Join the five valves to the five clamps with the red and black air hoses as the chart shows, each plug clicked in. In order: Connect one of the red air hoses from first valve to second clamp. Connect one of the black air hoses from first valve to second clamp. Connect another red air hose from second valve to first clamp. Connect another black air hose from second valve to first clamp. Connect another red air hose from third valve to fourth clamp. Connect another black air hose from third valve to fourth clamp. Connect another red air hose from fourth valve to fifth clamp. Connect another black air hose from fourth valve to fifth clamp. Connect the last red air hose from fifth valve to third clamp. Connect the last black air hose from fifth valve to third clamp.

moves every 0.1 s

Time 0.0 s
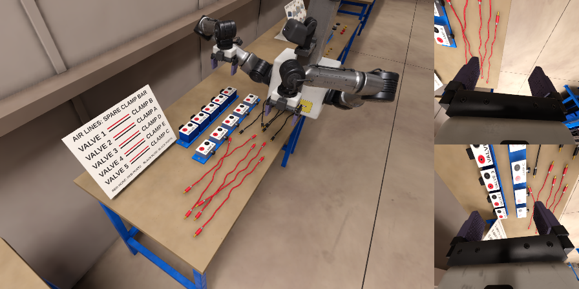C546 R516643512500600500584500446094e493622585 L568645428500600500584500446094e649614432

hold
R500499500 L500499500
R500496500e500496500 L500497500e500496500
R500493500e500492500 L500493500e500492500
R500489500e500489500 L500489500e500489500
R500486500e500486500 L500486500e500486500
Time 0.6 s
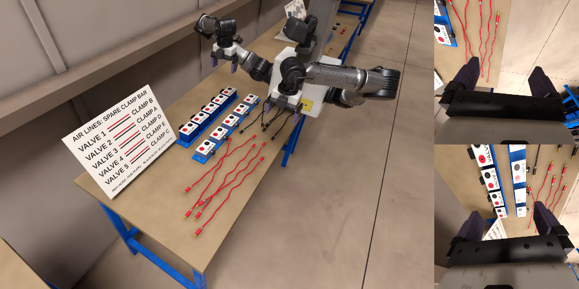C546 R516640512500600500584500446094e493619585 L568642428500600500584500446094e649611432

R500483500e500482500 L500483500e500482500
R500480500e500479500 L500480500e500480500
R500477500e500478499 L500476500e499479500
R500473500e501477499 L500473500e499478501
R500475500e501478499 L500475500e499478501
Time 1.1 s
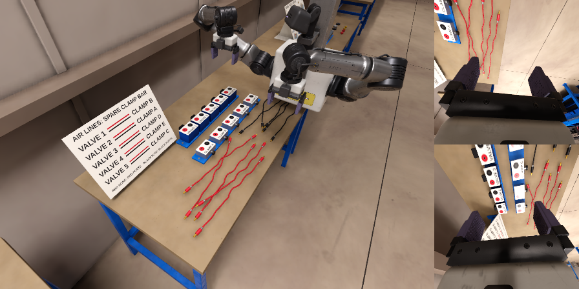C546 R516628512500600500584500446094e493608585 L568631428500600500584500446094e648600432

R500479500e500479500 L500479500e500479501
R500481500e500480500 L500481500e500480500
R500480500e500480500 L500480500e500480500
R500479500e500480500 L500479500e500480500
R500480500e500480500 L500480500e500480500
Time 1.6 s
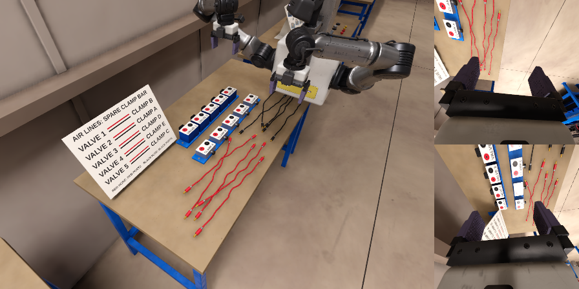C546 R517617512500600500584500446094e493597585 L568619428500600500584500446094e648589432

R500481500e500480500 L500481500e500480500
R500480500e500480500 L500480500e500480500
R500480500e500480500 L500480500e500480500
R500480500e500480500 L500480500e500480500
R500481500e500480500 L500481500e500480500
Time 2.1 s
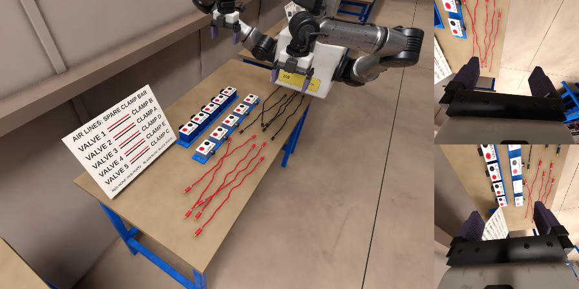C546 R517606512500600500584500446094e494586585 L568609428500600500584500446094e648578432

R500480500e500480500 L500480500e500480500
R500480500e500480500 L500480500e500480500
R500480500e500480500 L500480500e500480500
R500480500e500480500 L500480500e500480500
R500480500e500480500 L500481500e500480500
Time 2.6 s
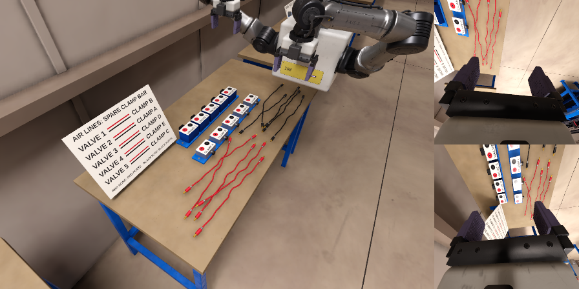C546 R517595512500600500584500446094e494576585 L568598428500600500584500446094e648568432

R500480500e499480500 L500480500e500480500
R500480500e499480500 L500480500e500480499
R500479500e500479500 L500479499e500479500
R500479500e500479500 L500479500e500479500
R500479500e500479500 L500478500e500479500
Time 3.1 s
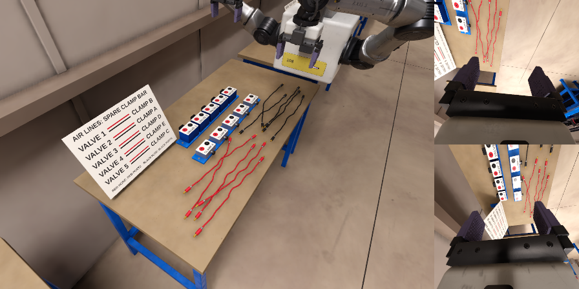C546 R517584511500600500584500446094e493565585 L568587428500600500584500446094e648557432

R500480500e500479500 L500480500e500479500
R500479500e500479500 L500479500e500479500
R500479500e500479500 L500479500e500479500
R499479500e500479500 L500479500e500479500
R500479500e500479500 L500479500e500479500
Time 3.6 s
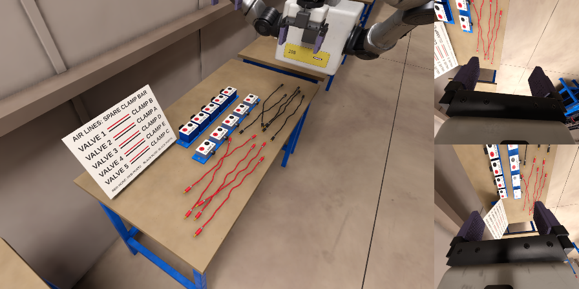C546 R516573511500600500584500446094e493553585 L568576428500600500584500446094e648546432

R500480500e500479500 L500480500e500479500
R500480500e500479500 L500480500e500479500
R500480500e500480500 L500480500e500480500
R500479500e500480500 L500479500e500480500
R500479500e500480500 L500479500e500480500
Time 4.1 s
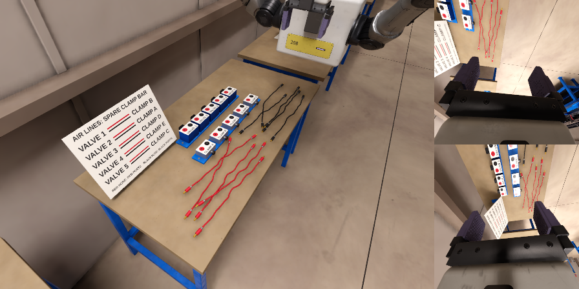C546 R516562512500600500584500446094e493543585 L568565428500600500584500446094e648535432

R500479500e500479500 L500480500e500480500
R500480500e500480500 L500481500e500480500
R500483500e499481500 L500482500e500480499
R500486500e498482501 L500485500e501481498
R500489500e499486501 L500489500e501485499
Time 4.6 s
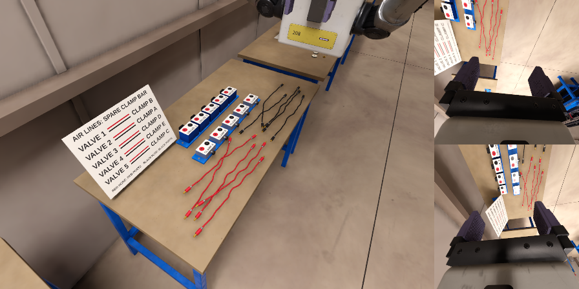C546 R516553512500600500584500446094e493532585 L568555428500600500584500446094e649524432

R500493500e500491500 L500493500e500491500
R500496500
hold
hold
hold
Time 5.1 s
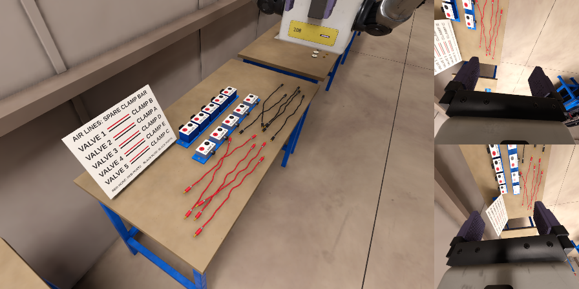C546 R516551511500600500584500446094e493530585 L568554428500600500584500446094e649522432

B501500498
B508500490
B519500477
B531501463
B542502450
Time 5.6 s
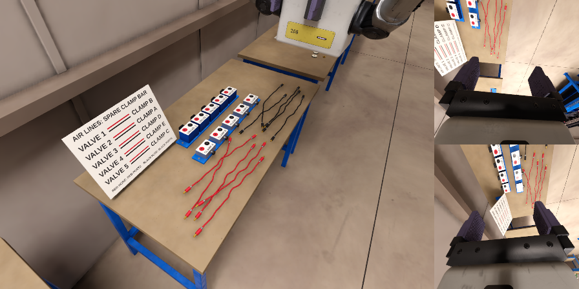C546 R509551512500600500579500439094e492530587 L554554425500600500579500439094e638522424

B551503439
B557506431
B561509426
B562513424
B559516426
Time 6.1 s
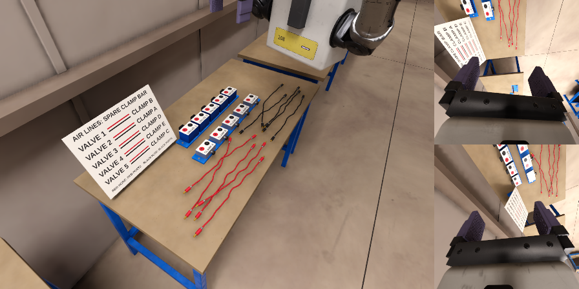C546 R490550515500600500561500421094e493530592 L511553419500600500561500421094e593522398

B553518431
L500500501 B546518439
B538517450
B528514462
B517509475
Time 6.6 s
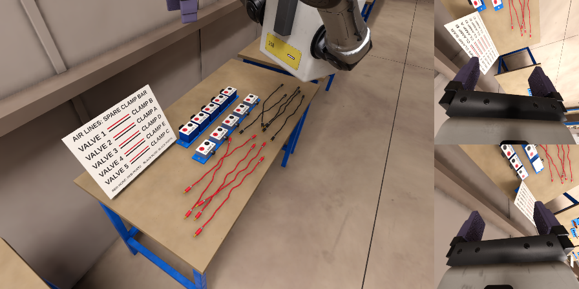C546 R481551517500600500544500410094e499530593 L483553419500600500544500410094e556522382

B507504489
hold
hold
hold
hold
hold
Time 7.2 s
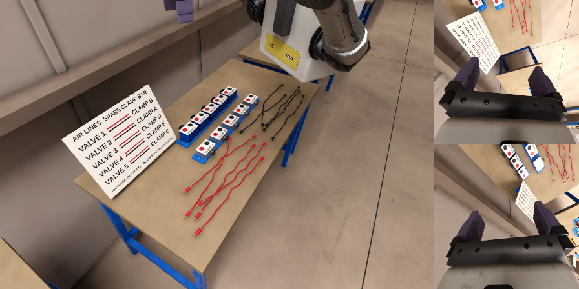C546 R481551518500600500544500410094e500530593 L482553419500600500544500410094e553522381

R500506493500496499460 L502506496499502499460
R499513486501491498460 L504513491499504499460
R500519480501487496460 L506519487499505498460
R500522478500485495460 L507522485498506498500
R501526476500483495460 L508525483498507498460
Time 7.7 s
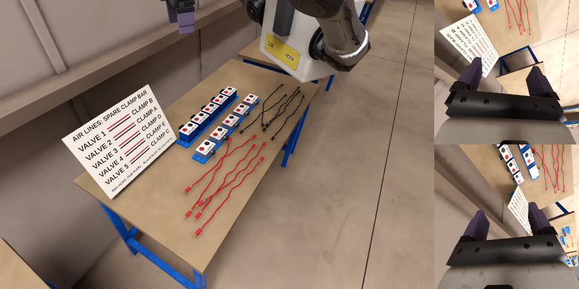C546 R481558510505600501558498419071e495530587 L484561415502600498537497407081e554525376

R502528474500482495460 L509527482498508498460
R504530474500482495464e484500478 L509527483498508498460e507510485
R505530476500482494500e485502479 L508528484498507498463e507509487
R505530478499482494500e484505480 L508528485498507499500
R505530479499482494500e483507480 L508528485498507499500
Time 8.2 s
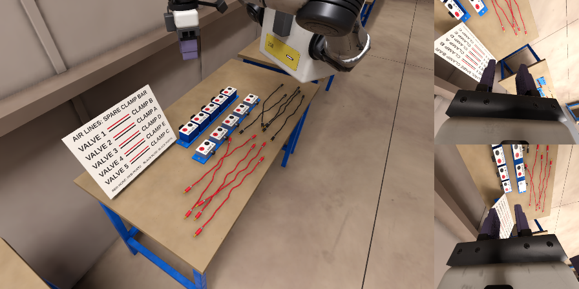C546 R483574497514599505581491443026e486531576 L489575406505600494524493403036e557531368

R507530481499482494500 L508528485498507499500
R508531481498482494500 L507529486498506499500
R507530483498482494500 L506529487498505500500
R507530484498482494500 L505529487498505501500
R508530486498482494500e486512479 L504528488498505501500
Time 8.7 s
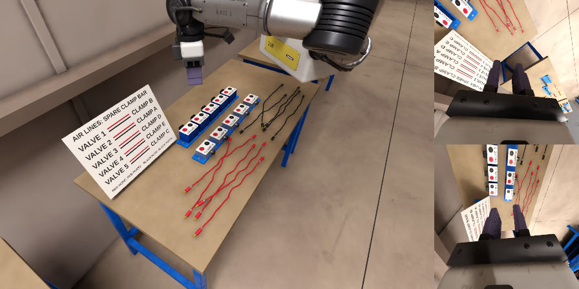C546 R487590487523597509594480473026e477537565 L492591398504599489513489401026e560538361

R508530487498482494500 L503528488498505501500
R508529488498482494500 L502528489498504501500
R508529489498482494500 L502529489499503502500e503511493
R508529490498482495500 L501528489499503502500
R507529492498482495500 L500528489499502502500
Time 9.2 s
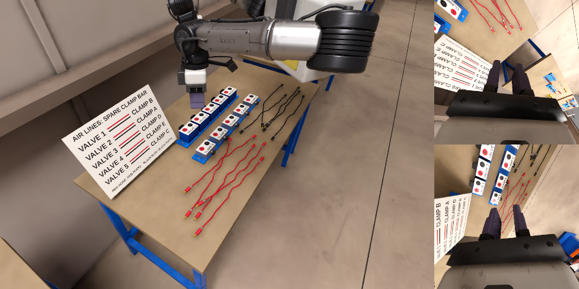C546 R491606481530594514595469506026e470546554 L493606392501599486506486401026e561545356

R507529493498481495500e490516482 L499529490499502503500
R507528493498482494500e491516482 L498529490499501503500
R507529493498482494500e491520482 L497529490499500503500
R506529494497482495500e492521484 L497529490499500503500
R506529495497482495500e493521485 L497529490500499503500
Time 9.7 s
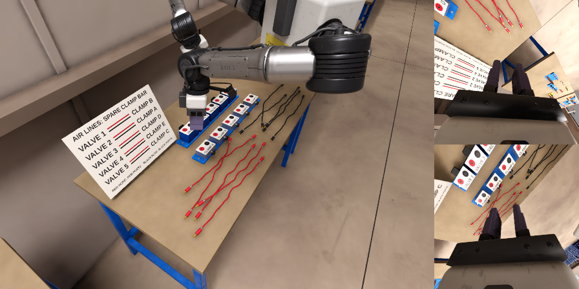C546 R495621477533592522583461539026e465556545 L492622387496599484505485401026e561553353

R506529495498482495500e494520483 L496528491500498503500
R506529495498481495500e495520481 L496529490500498504500
R506529495497481495500 L496529490500497504500
R507530494496482495500 L496529490501496503500
R508531494496482496500 L495529491501496503500
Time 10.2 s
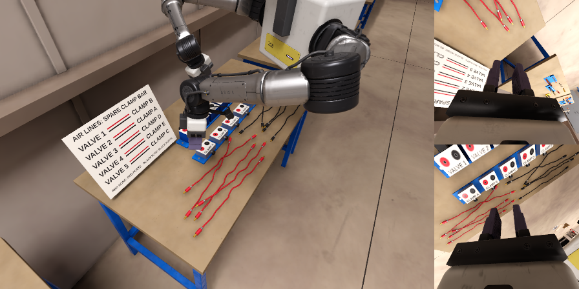C546 R498637475533590529561456566026e462568535 L490637381491598485511486402026e560562351

R509531494496482496500 L495529490501495503500
R509531493496482496500e499520481 L495529490501494503500e497515499
R510531492496482496500e500520480 L496530490501494503500e496514500
R511531492496482496500e501522479 L496529490501494503500
R513531491495482496500e502523479 L497530490501493502500e500509499
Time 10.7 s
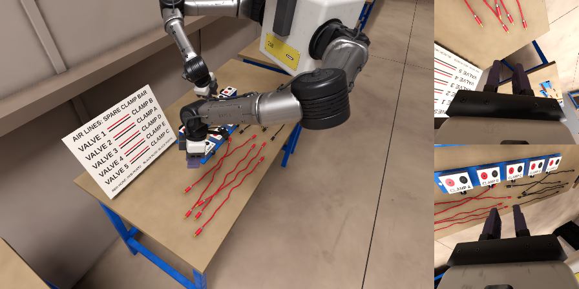C546 R504654471530589533532458585026e462580525 L488653376487598485522488403026e559570350

R514532490495482497500 L497530490502493502500e497519500
R515531489495482497500 L498530490502492502500
R517531488494482497500 L500530490502492502500
R519531487494482497500 L500530490501492501500
R521531486494482498500 L500530490502491501500
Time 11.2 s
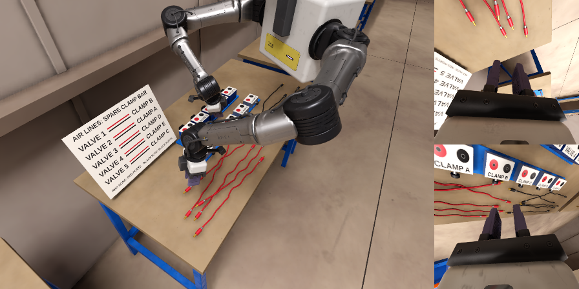C546 R512671465524591534499466594026e465593513 L487669371487598487536492407026e557581351

R522531485493482498500 L501530490502491501500
R524530484493483498500e513521474 L502530490502491501500e497518503
R526530483493483498500e515521473 L503531491502491500500e496517504
R527530482492482498500e517522473 L503531491502490500500
R529531481492482499500 L505531491502490500500
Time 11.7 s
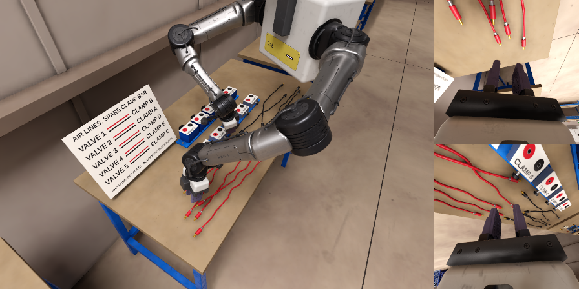C546 R525687456517594529466478592026e472605499 L488686365488599488552496414026e556591352

R531530481492483499500 L506530491502490500500
R534530480491483499500 L507530491502490500500
R535529480491483500500 L507530492502489500500
R536528480491483500500 L509530492502489499500
R535527481491484501500e528532486 L509529492502490499500e500518505
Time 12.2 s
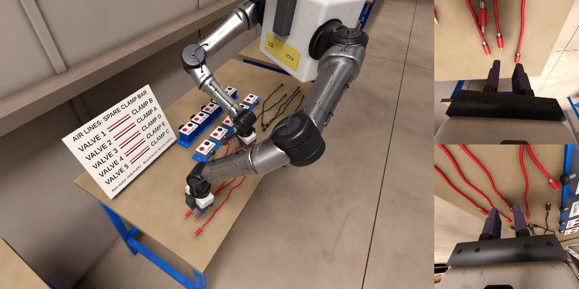C546 R543703446511598519438492578026e486618485 L492702361491599490567499426026e556603354

R532523483491486501500e527539497 L509526493502491500500e500515505
R528519486493488501500e524533499 L508522495501492500500
R521514490495491500500e519524501 L506515496501494500500
R514509493496494500500e513519504 L504510497501496500500
R507505496e508512504 L502505498
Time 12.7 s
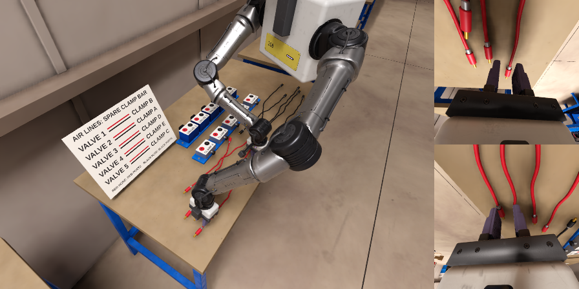C546 R557713439507599509424499565026e497633484 L495712358493599492576500435026e557609356

R503503499499499501500
R501501499 L500501499
R500500500499500500500
R500500500
hold
